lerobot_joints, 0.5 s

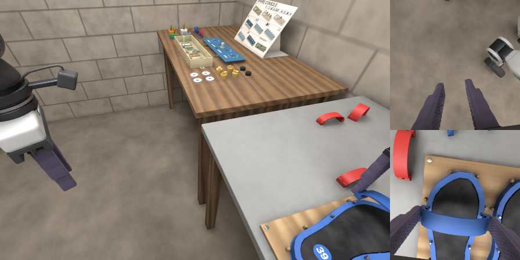R joints 89 65 -80 115 -86 99 -69, 404 -296 77, 0 0 -100, -86 -50 0, 115. L joints 108 85 -89 132 -76 103 12, 299 340 114, 0 -1 -100, -60 -80 1, 35. Torso joints 284. Base. Camera 151 22 440, 72 20 -66, 26 -96 0
{"right_j1.pos": 89.3, "right_j2.pos": 64.5, "right_j3.pos": -80.1, "right_j4.pos": 115.0, "right_j5.pos": -86.3, "right_j6.pos": 98.5, "right_j7.pos": -69.4, "right_grip.pos": 90, "left_j1.pos": 108.0, "left_j2.pos": 85.2, "left_j3.pos": -89.2, "left_j4.pos": 132.5, "left_j5.pos": -75.7, "left_j6.pos": 102.5, "left_j7.pos": 11.9, "left_grip.pos": 28, "t1.pos": 283.6, "forward.pos": 0.0, "left.pos": 0.0, "turn_left.pos": 0.0}

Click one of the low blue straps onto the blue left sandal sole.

{"right_j1.pos": 85.9, "right_j2.pos": 65.1, "right_j3.pos": -81.6, "right_j4.pos": 115.4, "right_j5.pos": -89.5, "right_j6.pos": 95.0, "right_j7.pos": -70.7, "right_grip.pos": 82, "left_j1.pos": 107.9, "left_j2.pos": 85.2, "left_j3.pos": -89.2, "left_j4.pos": 132.4, "left_j5.pos": -75.7, "left_j6.pos": 102.5, "left_j7.pos": 11.9, "left_grip.pos": 28, "t1.pos": 283.6, "forward.pos": 0.0, "left.pos": 0.0, "turn_left.pos": 0.0}
